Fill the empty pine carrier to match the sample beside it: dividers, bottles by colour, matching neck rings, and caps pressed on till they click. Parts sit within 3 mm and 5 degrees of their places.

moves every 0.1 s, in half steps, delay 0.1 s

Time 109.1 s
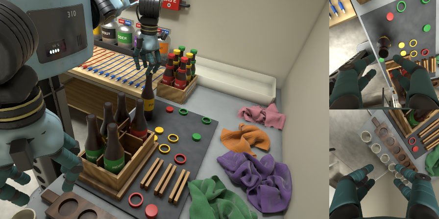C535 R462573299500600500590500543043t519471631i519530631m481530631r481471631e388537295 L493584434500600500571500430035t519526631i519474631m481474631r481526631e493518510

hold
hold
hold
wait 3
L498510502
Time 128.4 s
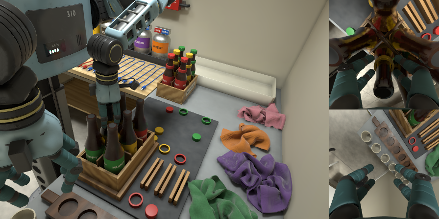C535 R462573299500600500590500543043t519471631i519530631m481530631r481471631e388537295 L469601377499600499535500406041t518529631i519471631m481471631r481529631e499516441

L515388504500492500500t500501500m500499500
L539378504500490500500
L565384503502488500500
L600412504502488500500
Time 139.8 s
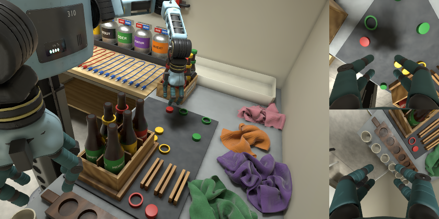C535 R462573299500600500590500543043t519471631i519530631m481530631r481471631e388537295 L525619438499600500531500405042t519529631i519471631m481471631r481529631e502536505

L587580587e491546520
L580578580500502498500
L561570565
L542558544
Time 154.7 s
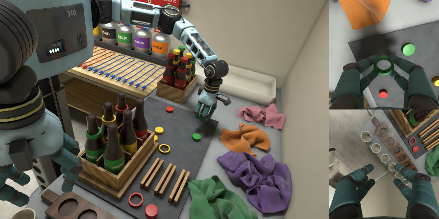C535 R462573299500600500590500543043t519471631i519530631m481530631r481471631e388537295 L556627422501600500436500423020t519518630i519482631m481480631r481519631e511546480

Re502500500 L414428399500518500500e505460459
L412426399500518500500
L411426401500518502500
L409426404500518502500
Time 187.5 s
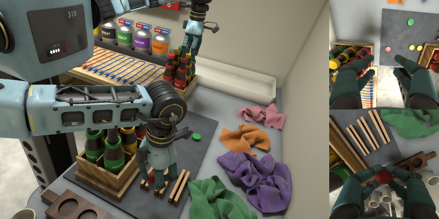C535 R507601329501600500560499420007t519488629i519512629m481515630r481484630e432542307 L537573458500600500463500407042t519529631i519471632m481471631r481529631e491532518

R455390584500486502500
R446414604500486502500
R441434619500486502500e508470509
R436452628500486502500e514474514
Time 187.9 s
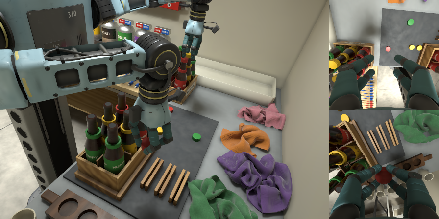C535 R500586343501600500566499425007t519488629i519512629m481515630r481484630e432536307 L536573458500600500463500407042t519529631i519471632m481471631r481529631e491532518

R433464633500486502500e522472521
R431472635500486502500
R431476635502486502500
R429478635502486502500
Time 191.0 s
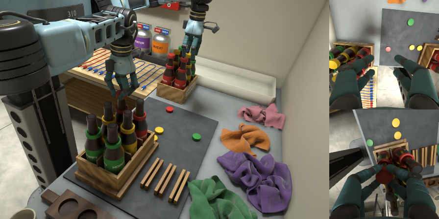C535 R476588393500600500578500437008t519488629i519512630m481515630r481485629e447533322 L537573458500600500463500407042t519529631i519471632m481471631r481529631e491532518

R498506498i501480490m501476488r501524488
R496512499i501480490m501476488r501524488
R496518499
R498522498
hold
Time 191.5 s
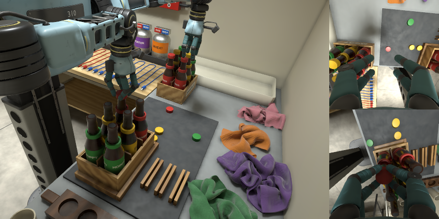C535 R476589393500600500578500437007t519489629i519512630m481515629r481485629e447533322 L536573458500600500463500407042t519529631i519471632m481471631r481529631e491532518

Rt500513493i500478488m500478489r500523489
hold
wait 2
R498514498500500500500t499509496i500484492m500483493r500517493
R498510498t500503499i500494498m500494498r500506498
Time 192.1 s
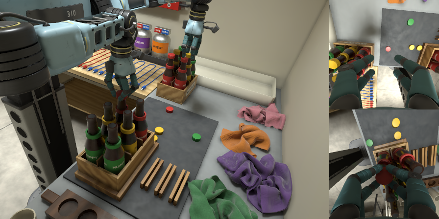C535 R476589393500600500578500438007t519489628i519512629m481515629r481484629e447533322 L536573458500600500463500407042t519529631i519471632m481471631r481529631e491532518

R498504498t500499500i500501500m500501500r500499500
R498500498t500497500i500503500m500503500r500497500
Rt500496500i500504500m500505500r500496500
R496500499t499489501i500511501m500509501r500491501
Rt499487502i500514502m500511502r500489502
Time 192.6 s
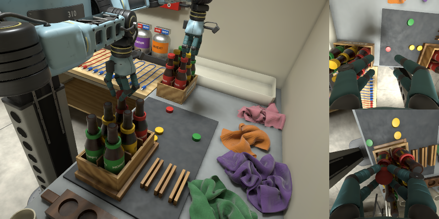C535 R476589393500600500578500438017t519483629i519516629m481520629r481479629e447533322 L537573458500600500463500407042t519529631i519471632m481471631r481529631e491532518

Rt499491502i500513502r500492502
Ri500505501m500502501r500499501
hold
R498496498t500496500i500502500m500502500r500498500 L498500498t500499500i500501500r500499500
R498480498500498500500m500503500 L499508492t500495499i500507499m500506499r500494499
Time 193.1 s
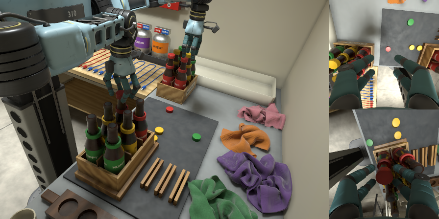C535 R476589393500600500578500438036t518474631i519527631m481526631r481474631e447533322 L537573458500600500463500407042t519529631i519471632m481471631r481529631e491532518

R497460492500496500500 L503520481t500496500i500504500m500504500r500496500
R492446465500488500500 L508544460t500495499i500507499m500507499r500493499
R487442431500478500500i500501500 L514566441t499500500i500501500m500500501r500499500
R483450395500470500500 L518586424t500501500i500499500m500499500r500501500e542496448
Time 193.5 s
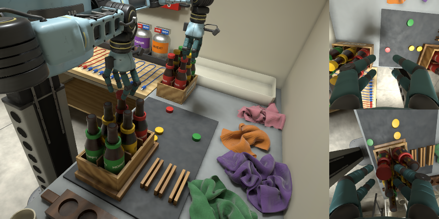C535 R476584391500600500580500440042t518470631i519529631m481529631r481471631e444531319 L538577455500600500464500407032t519524631i519476631m481476631r481524631e494532515

R478462370500464500500 L520598416500502498500
R476474356500462500500 L522604411m500499500
R473482350498462500500 L524608411
R473486348498460500500e383512432 L524610411
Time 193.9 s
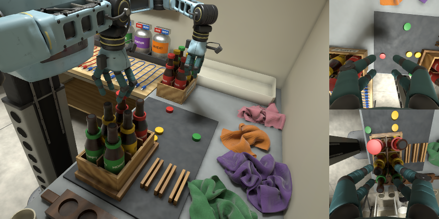C535 R473578372501600501590500456043t518470631i519529631m481529631r481471631e429532306 L541592442499600501463500407034t519526631i519475631m481474631r481525631e502532505

R472490346498460502500 L524610411498502498500
R472490346498460502500 L523610409
R472490344498460500500 L523610409
R472490346498460500500 L523610409497502496500e533542391
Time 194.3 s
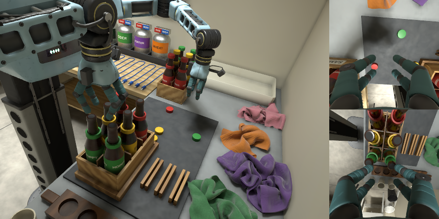C535 R470576349500600501597500476043t518470631i519529631m481529631r481471631e411535297 L546609428499600501462500407035t519526631i519475631m481474631r481525631e508537490

R472490346496460501500 L524610411
R472492346496462501500 L522606415
R472492346496462501500 L520600424497502496500
R475492348498462500500 L514584441
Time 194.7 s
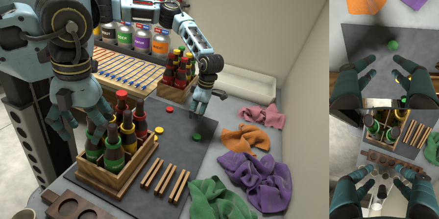C535 R466574325501600501600499496043t518470631i519529631m481529631r481471631e396537295 L550625415499600501462500408035t519526631i519475631m481474631r481525631e512545474

R474492356498462502500 L510564460
R478494382498468500500 L505540479
R483494412496476501500
R489496447 L500508500
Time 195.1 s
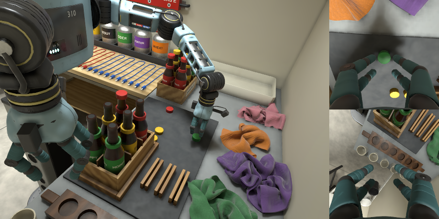C535 R463573304500600501599499515043t518470631i519529631m481529631r481471631e389539295 L551635408500600500461500408035t519526631i519475631m481474631r481525631e511550467

hold
hold
R498500498 L498500502500500500500
hold
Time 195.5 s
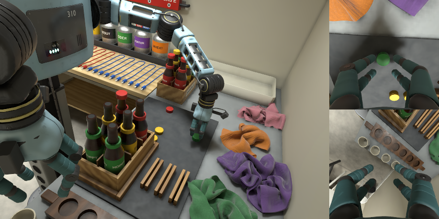C535 R462573299500600500598500519043t518470631i519529631m481529631r481471631e388539295 L551636408500600500461500408035t519526631i519475631m481474631r481525631e511551467

R498500500500500500500
hold
R498498502
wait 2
R499498504
R499498506 L501498504
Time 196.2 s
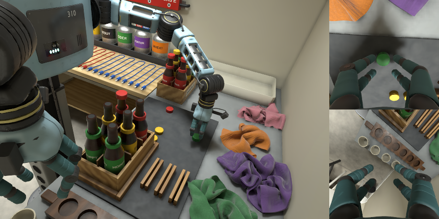C535 R462573299500600500598500519043t518470631i519529631m481529631r481471631e388539295 L551636408500600500461500408035t519526631i519475631m481474631r481525631e511551467

hold
R501498506
L499500504
hold
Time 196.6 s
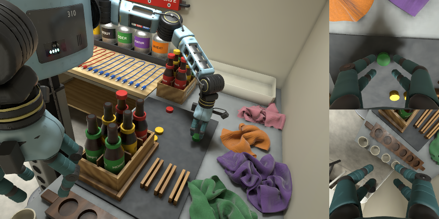C535 R462573299500600500598500519043t518470631i519529631m481529631r481471631e388539295 L552636408500600500461500408035t519526631i519475631m481474631r481525631e511551467

R498498502
hold
L498500502
L498508502
L498518502
L498530502
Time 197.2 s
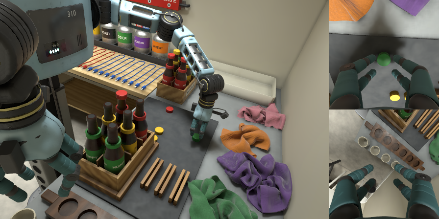C535 R462573299500600500598500519043t518470631i519529631m481529631r481471631e388539295 L552637409500600500461500408035t519526631i519475631m481474631r481525631e511551467

L498536502t500495500i500505500m500505500r500495500
L498534502
L498528502t500495500i500505500m500505500
L498520502t500495500i500505500m500505500r500495500
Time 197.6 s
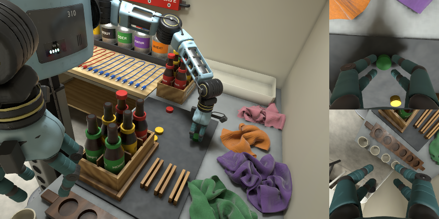C535 R462573299500600500598500519043t518470631i519529631m481529631r481471631e388539295 L552642409500600500461500408027t519522631i519478631m481478631r481522631e511554465

Lt500495500i500505500m500505500r500496500
L498506502t500495500i500505500m500505500r500496500
Lt500495500i500505500m500505500r500496500
Lt499500500i500505500m500501500r500496500
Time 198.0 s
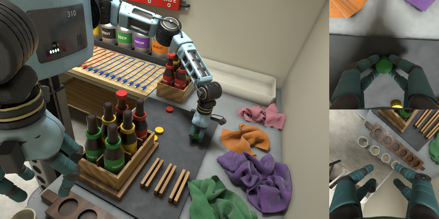C535 R462573299500600500598500519043t518470631i519529631m481529631r481471631e388539295 L552644409500600500461500408017t519517631i519483631m481483631r481518631e510555464

Lt500498499i500503499m500503499r500498499
Lt500492497i500513495m500513495r500488496
Lt500484493i500522489m500523489r500479490
L498492502t500482492i500526486m500526487r500474487
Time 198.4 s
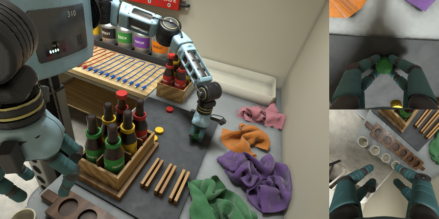C535 R462573299500600500598500519043t518470631i519529631m481529631r481471631e388539295 L552644409500600500461500408013t519515631i519486631m481485631r481516631e510555464

L498472502
L498444502
L498408502t499485493
L498378502
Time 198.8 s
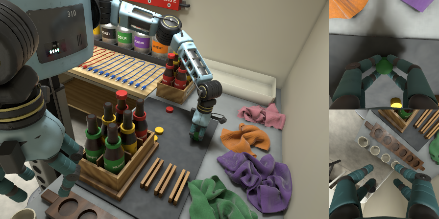C535 R462573299500600500598500519043t518470631i519529631m481529631r481471631e388539295 L552640409500600500461500408010t519513630i519487630m481486630r481514630e511552467

L498360502
L496350503
L489348498
L476350492e496426513
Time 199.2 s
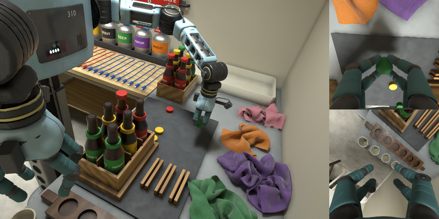C535 R462573299500600500598500519043t518470631i519529631m481529631r481471631e388539295 L552619408501600499461500408010t519513630i519487630m481486630r481514630e512541472

L456358481500502502500e493428507
L434370470e492436501
L410390456
L392412447
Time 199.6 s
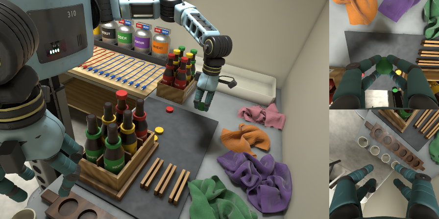C535 R462573299500600500598500519043t518470631i519529631m481529631r481471631e388539295 L545598405501600499461500408010t519513630i519487630m481486630r481514630e511531474

L378436439502502502500
L369454435
L365466433
L363472432
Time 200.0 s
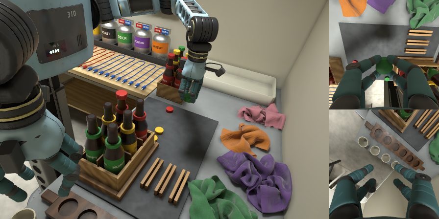C535 R462573299500600500598500519043t518470631i519529631m481529631r481471631e389539295 L527588396501600500460500408010t519513630i519487630m481486630r481514630e510526469

L363474434
L363476434e485474432
L363476434498502502500e479472424
L363476432
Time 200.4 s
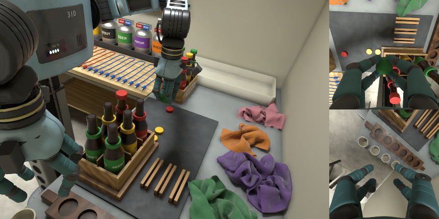C535 R462573299500600500598500519043t518470631i519529631m481529631r481471631e389539295 L507584385501600500460501409010t519513630i519487630m481486630r481514630e508521460

L363476432
L363476432
L363476434
L363480434500502502500
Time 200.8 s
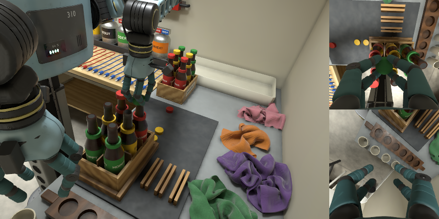C535 R462573299500600500598500519043t518470631i519529631m481529631r481471631e389539295 L486580374501600500459500409010t519513630i519487630m481486630r481514630e502518446

L368486435
L379496441
L408512457
L439520474
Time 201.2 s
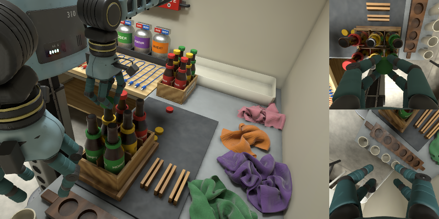C535 R462573299500600500598500519043t518470631i519529631m481529631r481471631e389539295 L467578363500600501458501409010t519513630i519487630m481486630r481514630e494517433

L468520489
hold
L496504501
hold
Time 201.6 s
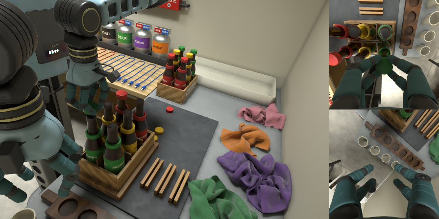C535 R462573299500600500598500519043t518470631i519529631m481529631r481471631e389539295 L461581361500600501458500409010t519513630i519487630m481486630r481514630e493518430

hold
hold
L499506504t499486494i501524487m501524488r501476487
L499514504
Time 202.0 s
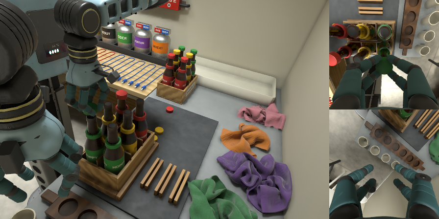C535 R462573299500600500598500519043t518470631i519529631m481529631r481471631e389539295 L461581361500600500458500409010t519513630i519487630m481486630r481514630e493518430

L501522504
L501528504
L498528502t499491497i501517492m501517493r501483493
L498526502i501517492m501516493r501484493
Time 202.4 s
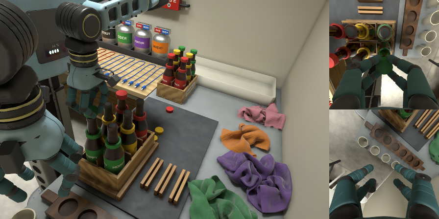C535 R462573299500600500598500519043t518470631i519529631m481529631r481471631e389539295 L461585361500600500458500409010t519513630i519487630m481486630r481514630e493519430

L498524502i501517493m501517493r501483493
L499520504i501517492m501517492r501483492
hold
L499506504
